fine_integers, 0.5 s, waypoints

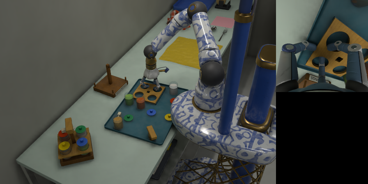R 444 -137 830, 0 -1 -100, -8 100 -1, 31, tips 0 -25 132, 20 11 132, -20 11 132. Base. Camera -220 1063 1927, 42 -65 -63, -87 -49 -7
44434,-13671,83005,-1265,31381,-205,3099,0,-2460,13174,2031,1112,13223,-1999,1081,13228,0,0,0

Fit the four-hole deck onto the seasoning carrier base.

44450,-13687,83272,-1266,31381,-173,1364,0,-1110,12468,131,112,11823,-99,81,11828,-3,3,0
